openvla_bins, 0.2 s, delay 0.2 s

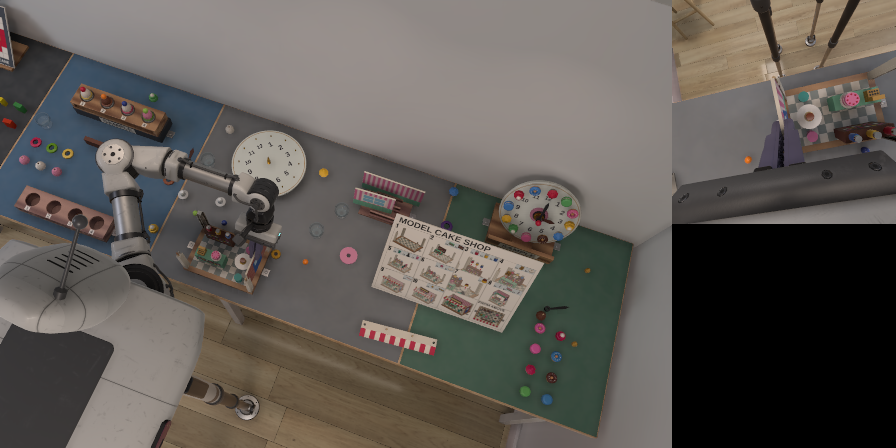R -217 81 1555, -18 67 72, -94 -34 8, 3. Base. Camera 1643, 3 -35 -94

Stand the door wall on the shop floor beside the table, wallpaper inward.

128 131 135 128 128 128 1 128 128 128
